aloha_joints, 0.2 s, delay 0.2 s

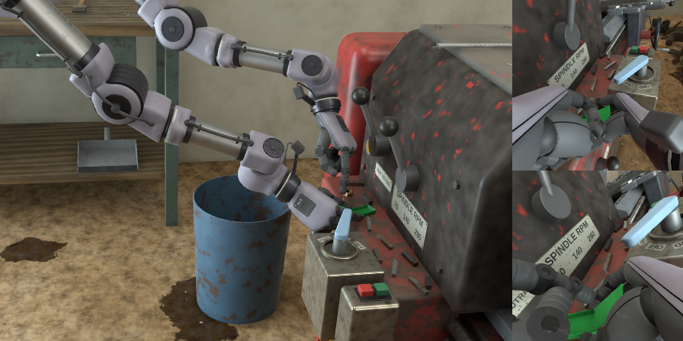R joints 33 -13 38 113 17 -39, 713 -43 8, 72 53 -45, 53 -84 -13, 15, tips 16 24 124, 22 65 125, 5 44 65, -12 42 58, -28 39 52. L joints 47 -16 40 18 -66 -15, 638 -8 69, -30 -27 -92, -86 50 13, 0, tips 32 -78 95, 26 -110 122, 5 -40 64, -11 -37 59, -27 -36 55. Torso joints 536. Base. Camera 652 -1373 744, -10 89 -44, 99 14 6
[0.819, -0.286, 0.702, 0.306, -1.153, -0.267, 0.00, 0.032, -0.078, 0.095, 0.026, -0.110, 0.122, 0.005, -0.040, 0.064, -0.011, -0.037, 0.059, -0.027, -0.036, 0.055, 0.584, -0.219, 0.670, 1.966, 0.293, -0.677, 0.16, 0.016, 0.024, 0.124, 0.022, 0.065, 0.125, 0.005, 0.044, 0.065, -0.012, 0.042, 0.058, -0.028, 0.039, 0.052, 0.536, 0.000, 0.000, 0.000]

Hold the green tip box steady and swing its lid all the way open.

[0.589, -0.202, 1.161, 0.429, -1.248, -0.395, 0.00, 0.032, -0.079, 0.095, 0.026, -0.110, 0.122, 0.005, -0.040, 0.064, -0.011, -0.037, 0.059, -0.027, -0.036, 0.054, 0.584, -0.220, 0.672, 1.964, 0.294, -0.677, 0.00, 0.016, 0.029, 0.123, 0.021, 0.061, 0.124, 0.005, 0.044, 0.065, -0.012, 0.042, 0.058, -0.028, 0.039, 0.053, 0.536, 0.000, 0.000, 0.000]
